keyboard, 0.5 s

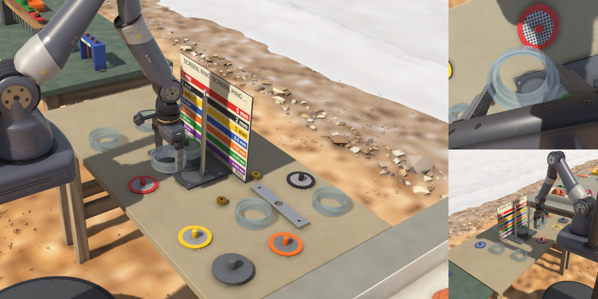R -121 862 1321, 1 100 0, -58 1 82, 104. Base. Camera 975, 3 53 85, 100 -5 0

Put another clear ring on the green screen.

> d19 r32 w97 x12
